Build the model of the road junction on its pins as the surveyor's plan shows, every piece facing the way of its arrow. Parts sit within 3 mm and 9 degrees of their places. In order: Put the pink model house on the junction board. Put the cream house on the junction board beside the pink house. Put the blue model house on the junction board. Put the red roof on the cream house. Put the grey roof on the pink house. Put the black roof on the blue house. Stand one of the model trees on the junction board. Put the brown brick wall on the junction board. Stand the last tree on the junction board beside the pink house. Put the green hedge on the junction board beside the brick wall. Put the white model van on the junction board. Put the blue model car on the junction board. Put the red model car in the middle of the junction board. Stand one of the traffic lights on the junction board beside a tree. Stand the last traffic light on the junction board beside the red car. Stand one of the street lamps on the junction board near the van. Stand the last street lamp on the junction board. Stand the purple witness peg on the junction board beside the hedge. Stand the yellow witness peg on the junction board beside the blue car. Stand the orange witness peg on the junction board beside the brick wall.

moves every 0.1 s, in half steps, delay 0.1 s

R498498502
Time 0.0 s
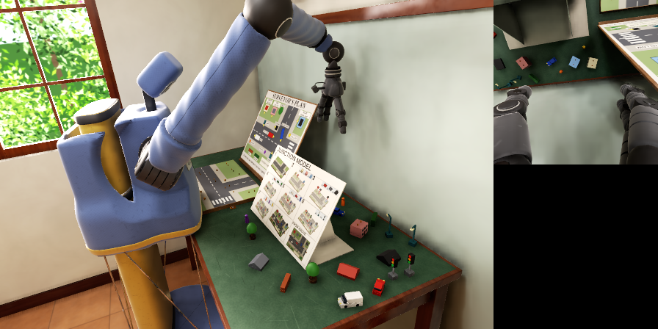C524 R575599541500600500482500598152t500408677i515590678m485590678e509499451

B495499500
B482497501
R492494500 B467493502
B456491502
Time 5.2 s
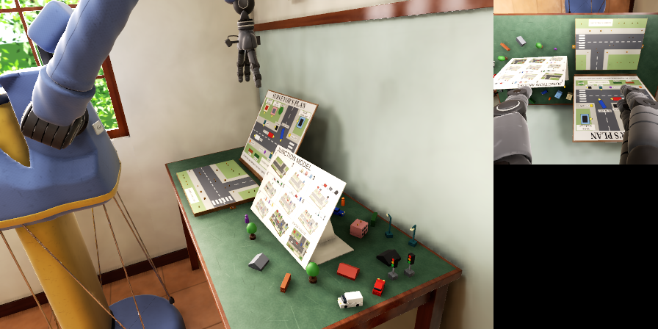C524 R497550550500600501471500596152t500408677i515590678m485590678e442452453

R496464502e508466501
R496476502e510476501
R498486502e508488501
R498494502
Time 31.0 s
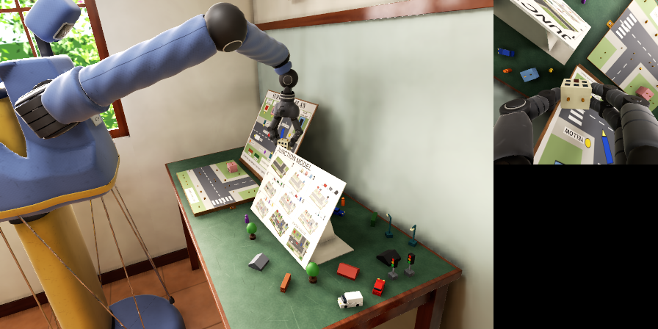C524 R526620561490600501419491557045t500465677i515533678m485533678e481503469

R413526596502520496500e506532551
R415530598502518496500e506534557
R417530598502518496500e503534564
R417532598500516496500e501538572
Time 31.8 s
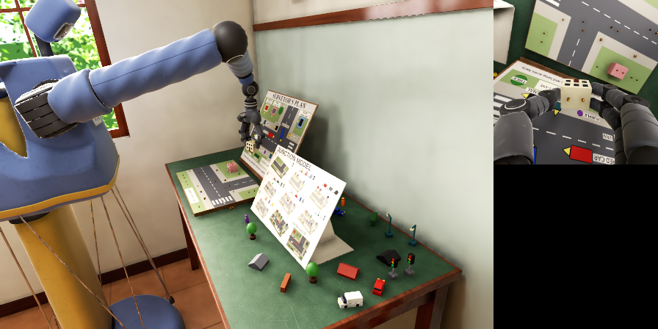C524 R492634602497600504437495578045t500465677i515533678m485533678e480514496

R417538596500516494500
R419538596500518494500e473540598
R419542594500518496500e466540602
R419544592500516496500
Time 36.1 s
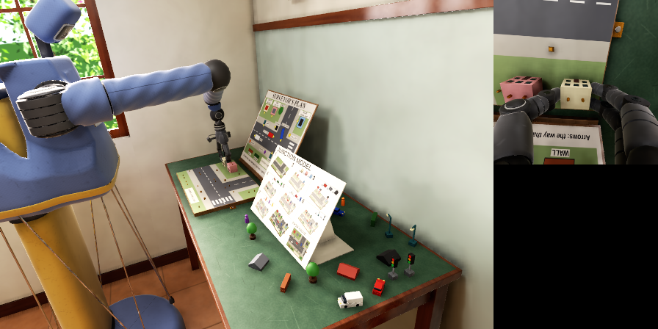C524 R454670647507600502464500593046t500465677i515534678m485534678e462543546

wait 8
Rt500509498i500494499m500494499
Rt500503499i500498500m500498500
Rt500499500i500501500m500501500
R498498500t500498500i500502500m500502500
Rt500497500i500503500m500503500
Rt500496500i500504500m500504500
Rt500495500i500504500m500504500
Rt500497500i500503500
Rm500502500
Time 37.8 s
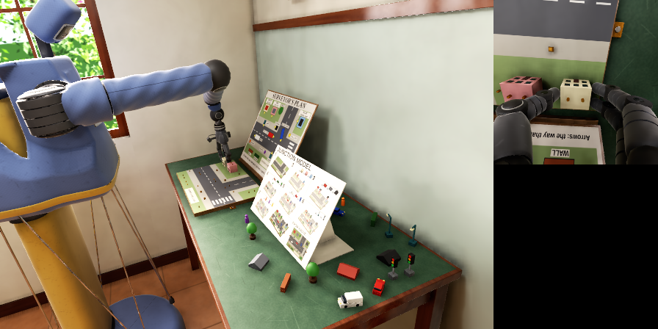C524 R454670647507600502464500593055t500460677i515538678m485538678e462543547

hold
R498496498i500501500
R498486498
R500470498
R500444496
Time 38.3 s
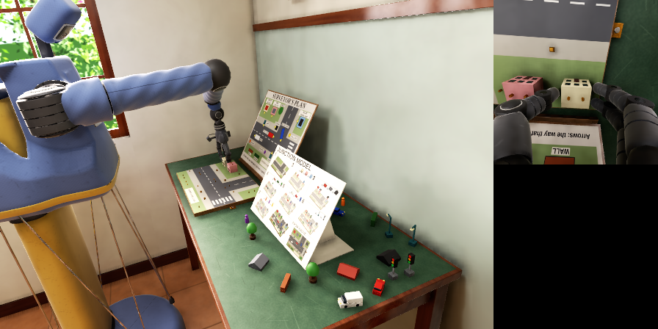C524 R454668647507600502465500593058t500459677i515540678m485540678e463542546

R503424492
R516416479500498502500t500504500i500497500m500498500
R531426462t500502500i500498500e521450457
R553434440500496502500t500503500i500497500m500497500
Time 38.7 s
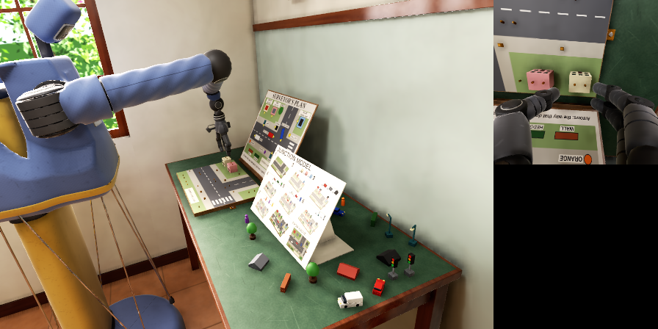C524 R457654644507600503464500593056t500461677i515539678m485539678e465534542

R568442421500496504500t500499500i500499500m500499500e536442420
R579450408500496504500t500499500i500501500e532430414
R581454404498494504500i500501500e531442410
R581462404498494506500e531464408
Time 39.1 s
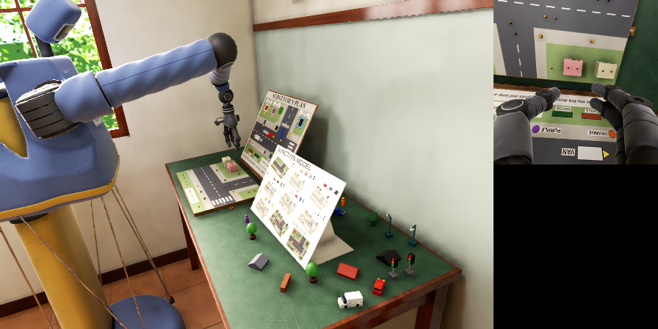C524 R471643627505600503461499592055t500461677i515538678m485538678e472520526

R583464404500494506500
R583468402500494504500
R584470400498494504500
R583470402498494504500e516480417
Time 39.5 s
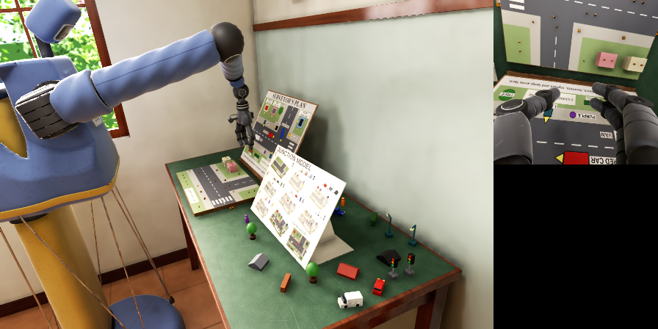C524 R489636606501600503456498590055t500461677i515538678m485538678e478514505

R583470404498496504500e512480421
R581472402498496504500e510484423
R581474402498496504500e506484424
R580476400500496502500e505488426
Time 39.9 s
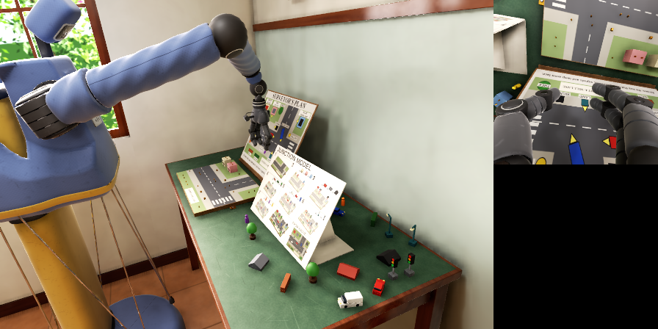C524 R506630585498600503453497588055t500461677i515538678m485538678e481509486

R576480397500498502500e504492424
R574484393500504502500e504500422
R570488389500510502500e502504420
R566498389502516500500e502512418
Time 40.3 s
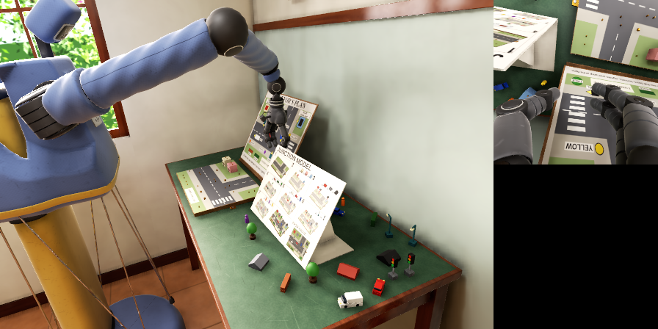C524 R523627563496600503454495589055t500461677i515538678m485538678e482506468

R564510390502522500500e504530416
R565526405500530500500e507544434
R570536425500536498500
R576552451498540498500
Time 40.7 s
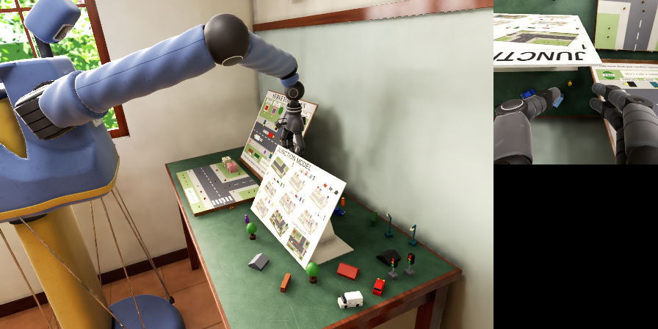C524 R537630541496600506471493595055t500461677i515538678m485538678e482511451

R582568472494544498500
R581582492492544495500
R576588502492544495500
R562584507494536496500
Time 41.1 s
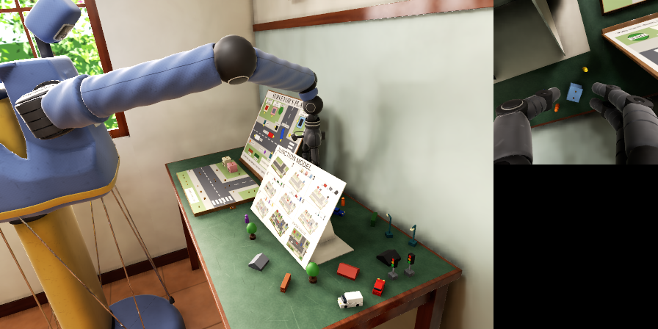C524 R555646535498600503502497600055t500461677i515538678m485538678e485523454

R546574507494526496500e509564565
R527554508496518496500e506550555
R513536509498510496500e503538538
R504518506e501520520
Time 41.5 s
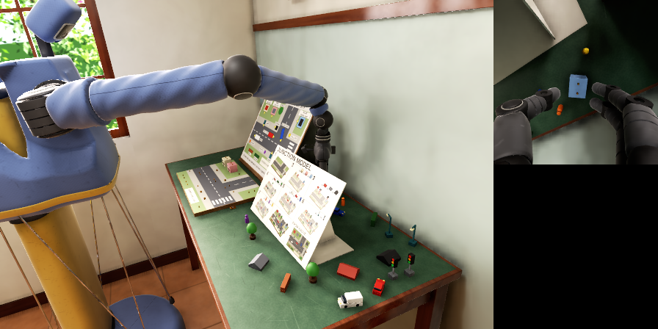C524 R564660536499600500520500598055t500461677i515538678m485538678e487536466

R498506504500502498500e501516512
R498494502
hold
R496502504
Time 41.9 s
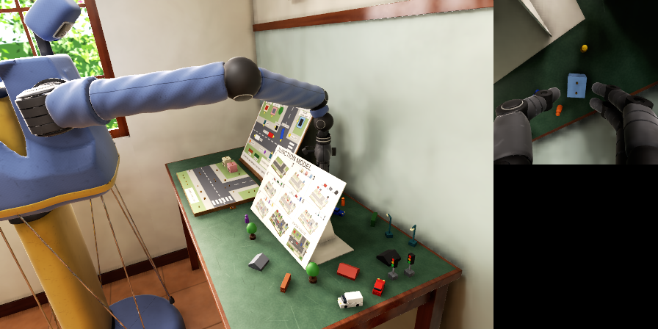C524 R565662536500600500521500598055t500461677i515538678m485538678e488537467

R500508504
R502518506498502498500
R500536504
R498546502
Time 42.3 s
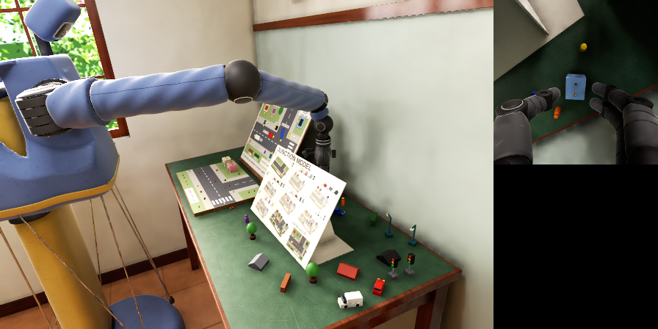C524 R565665537500600499522500598055t500461677i515538678m485538678e488539469

R496544500
R496532502
R498514502
hold
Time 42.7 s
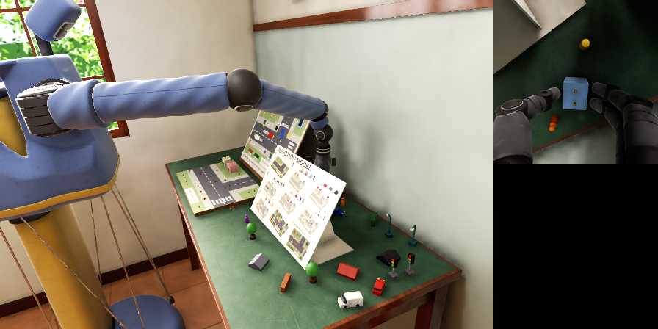C524 R565674537500600499522501598055t500461677i515538678m485538678e488546471

R496496502500500500500
Rt500503500i500497500m500497500
Rt500511500i500488500m500489500
Rt500503500i500498500m500498500
Rt500502500i500499500m500499500
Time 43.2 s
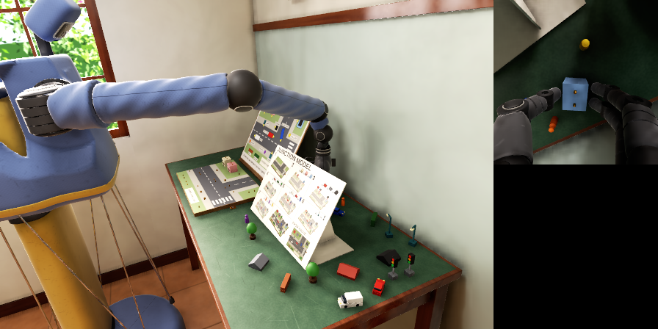C524 R565674537500600499522501598047t500465677i515534678m485534678e488546471

Rt500501500i500499500m500499500
Rt500506499i500495499m500495499
Rt500503500i500498500m500498500
Rt500501500
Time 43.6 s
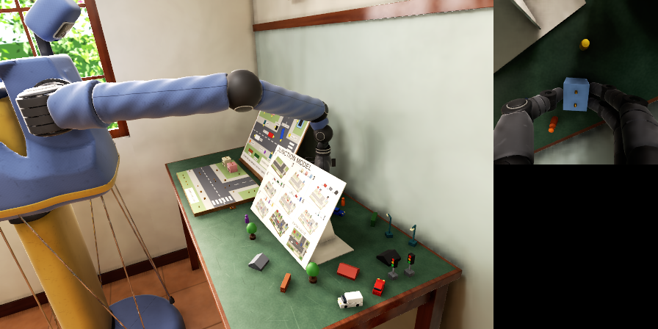C524 R565674537500600499522501598040t500468677i515531678m485531678e488546471

Rt500504499i500497500m500497500
Rt500508498i500494499m500494499
Rt500510497i500492498m500492498
hold
Rt500510497i500492498m500492498
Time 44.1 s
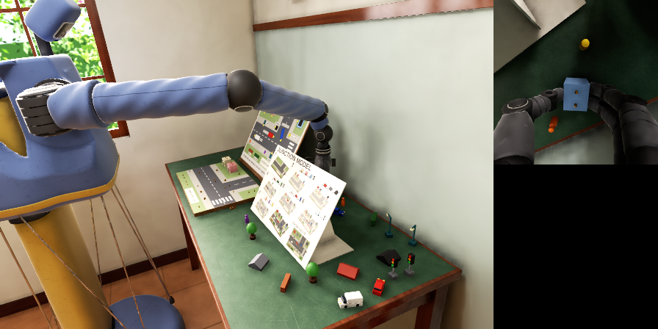C524 R565674537500600499522501598037t500470676i515530678m485530678e488546471

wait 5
R496494502
hold
hold
hold
R498482502
R496464502
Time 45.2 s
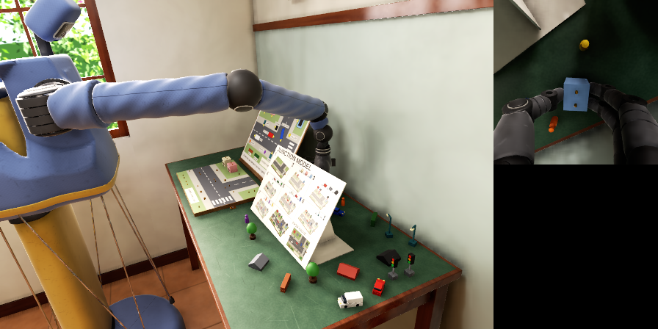C524 R565674537500600499522501598037t500470676i515530678m485530678e488546471

R490436499500498500500e501464492
R480414497500496500500e498444476
R466394494502494498500
R452384494502490498500
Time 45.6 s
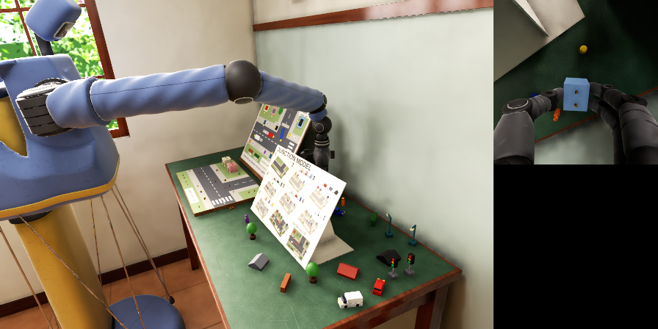C524 R563660537501600500520500598037t500470676i515530678m485530678e487533463

R442380496500488500500
R433384505500486500500e487428461
R431390517500484500500e486430475
R430396527498482502500e484430495
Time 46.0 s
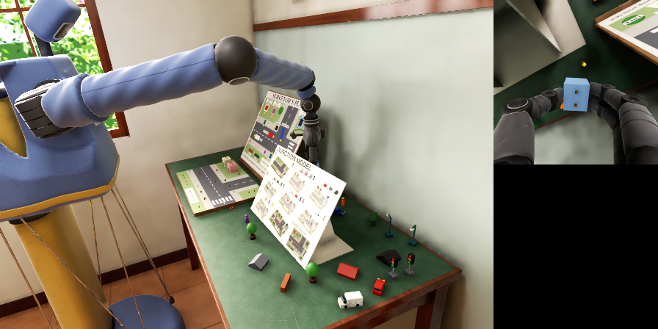C524 R552639536503600501512498599037t500470676i515530678m485530678e485521453

R430412545496480504500e484422533
R435426565494480502500e484426559
R436446583492480501500e490452579
R435466589492480501500e494474586
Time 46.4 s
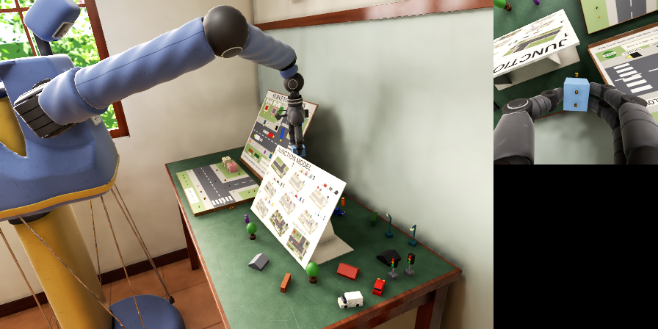C524 R539620545504600500499500600037t500470676i515530678m485530678e481504456

R434486585492482501500e491472592
R428506573492484501500e486468583
R422524556496488502500e494488558
R415540540498490500500
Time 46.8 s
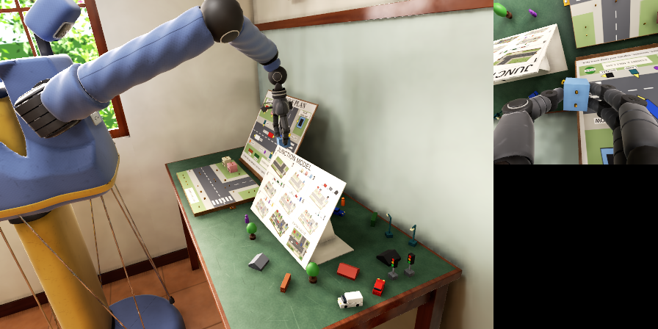C524 R525618562504600494485506599037t500470676i515530678m485530678e479496473

R410562520500490500500
R410578503502488502500e519554485
R415586488504488504500e524570468
R417594478506486504500e523570462
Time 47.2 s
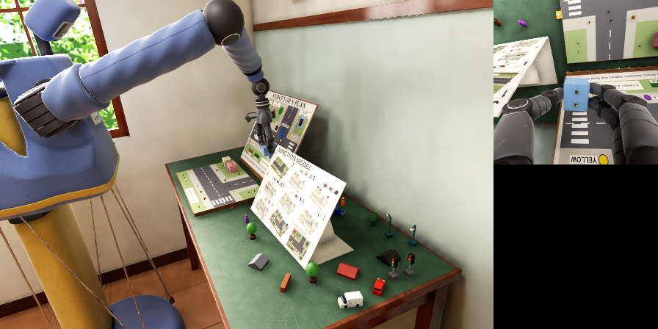C524 R508630567504600494478507597037t500470676i515530678m485530678e480501476

R426598474506486504500e521568463
R434598473506488504500e516562467
R450586476506490504500
R461574481504492502500
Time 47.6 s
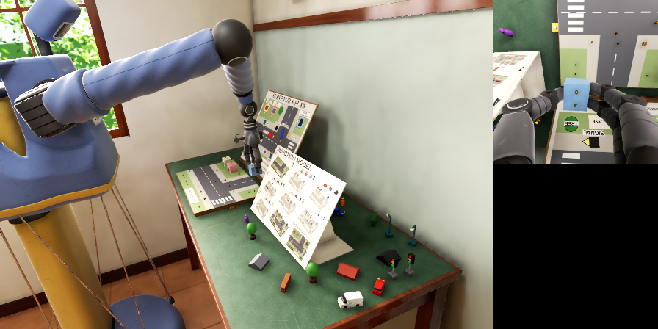C524 R492651562502600497468503595037t500470676i515530678m485530678e484515469

R475552488504494502500
R484536493
R492516497
hold
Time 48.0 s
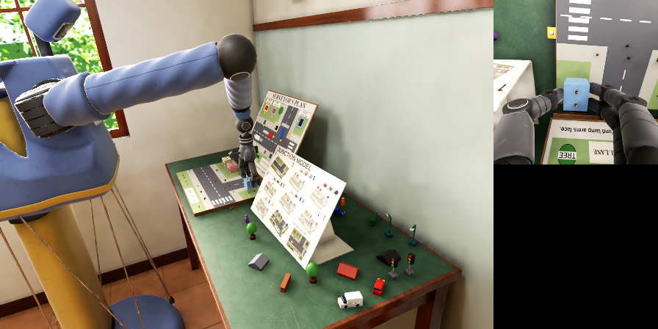C524 R487663559500600500464500593037t500470676i515530678m485530678e486523466

hold
hold
R500506500502500498500
R502514500502502496500
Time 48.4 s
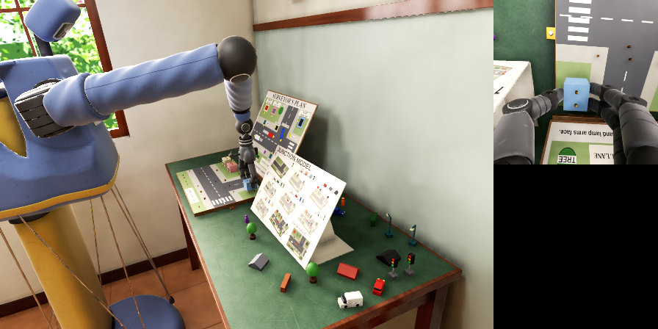C524 R487664559500600500464500593037t500470676i515530678m485530678e486524466

R502514498
R500506500
R498504502
R496506502
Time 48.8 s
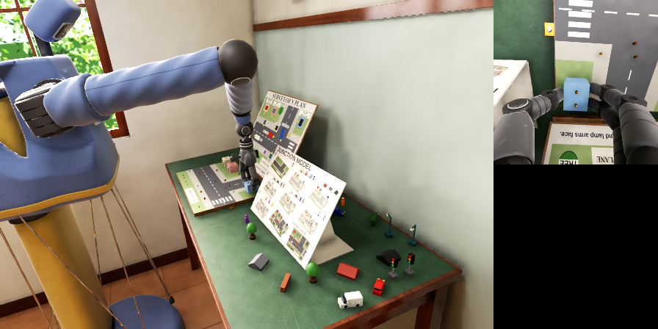C524 R488667559502600501465500594037t500470676i515530678m485530678e486526465

R498508502
R498508502e502508502
R498508502e502506502
R498506500e502508502
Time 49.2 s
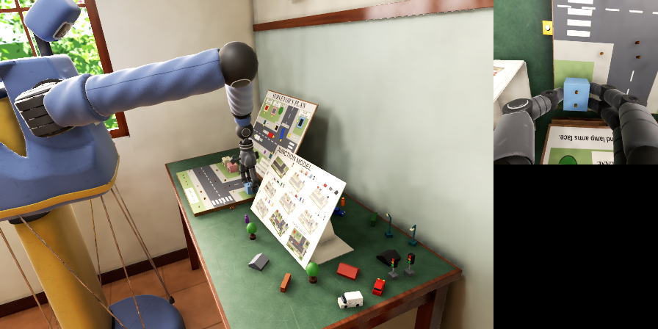C524 R487669559502600501465500594037t500470676i515530678m485530678e487527466

R496504500e500504504
Re500506500
Rt500509498i500492498m500491498
hold
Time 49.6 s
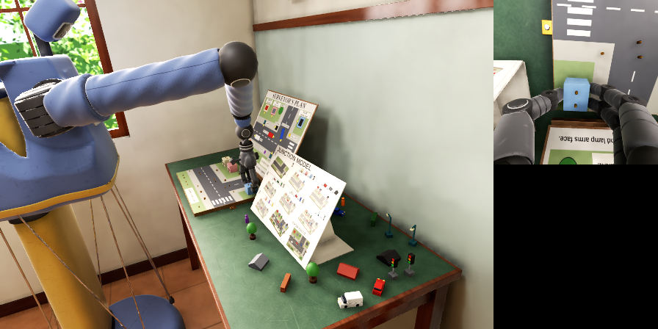C524 R487670559502600501465500594037t500470676i515530678m485530678e487527466

R498498502
hold
hold
R498498500
hold
R498498502
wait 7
Rt500505499i500496499m500495499
Rt500501500i500499500m500499500
Rt500499500i500501500m500501500
Rt500497500i500503500m500503500
Rt500496500i500504500m500504500
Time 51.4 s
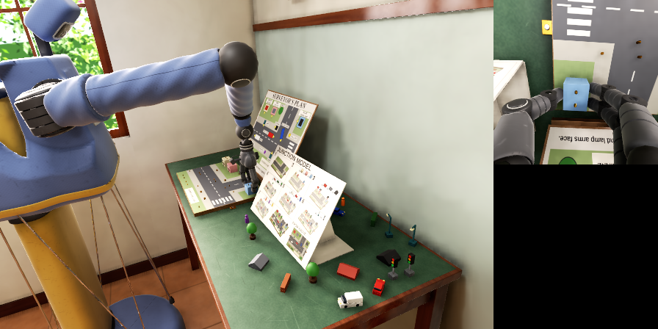C524 R487670559502600501465500594040t500468677i515531678m485531678e487527466

Rt500495500i500505500m500505500
hold
hold
R498490500
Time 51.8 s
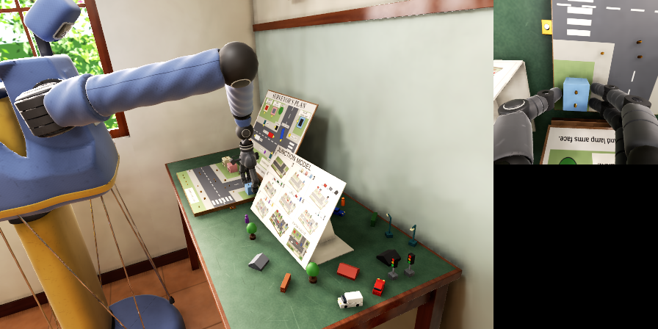C524 R487670559502600501465500594050t500463677i515536678m485536678e487528466

R498480500
R498460500
R496432498
R499408488t500493500i500507500m500507500e488440471
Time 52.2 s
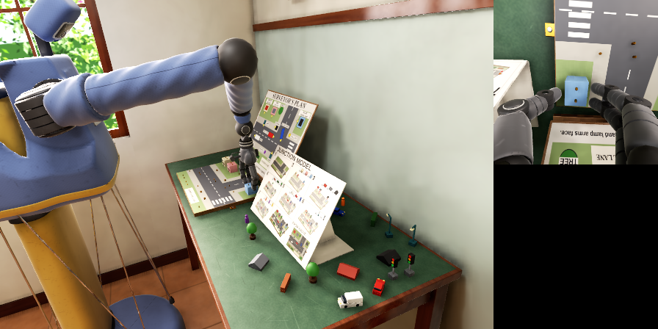C524 R487664559502600501465499594051t500463677i515536678m485536678e486525465

R504394470t500492500i500508500m500508500e483428455
R512390453498502502500
R523394435498500504500
R534404424
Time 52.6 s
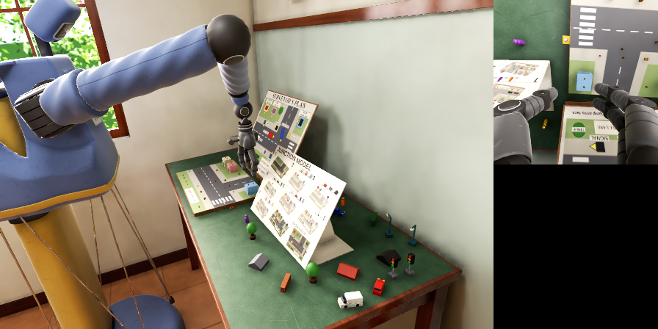C524 R489643551502600501466499594065t500455677i515543678m485543678e483511455

R546416417500496504500e472452412
R554424414500494504500e470458418
R562428414500492504500e470466422
R564432415500490502500e471474428
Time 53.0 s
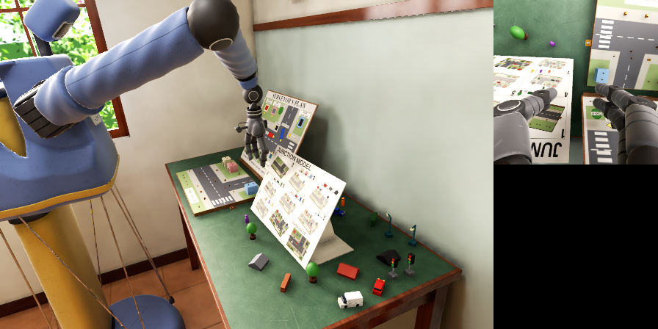C524 R499626533499600502462498593066t500455677i515544678m485544678e477500437

R569434413500490502500e473478436
R571440413500492502500e474480446
R574442415500492502500e475482456
R578446416500492502500e480484466
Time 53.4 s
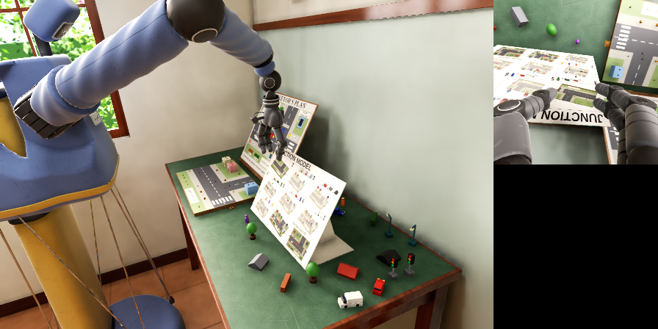C524 R514613515497600503456496590066t500455677i515544678m485544678e470495421

R580452416500494502500e486488477
R586460418500496502500e493492489
R590470418500496502500
R592482421500496502500
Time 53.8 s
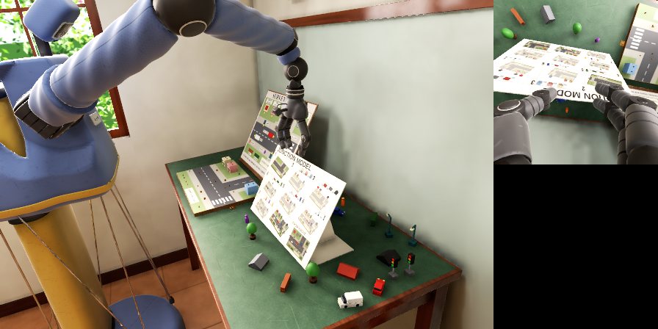C524 R532604497494600504452494587066t500455677i515544678m485544678e466491415

R594494421502496502500
R594506423502496504500e520518530
R594514421502496504500e527522544
R592522421502496502500e531532548
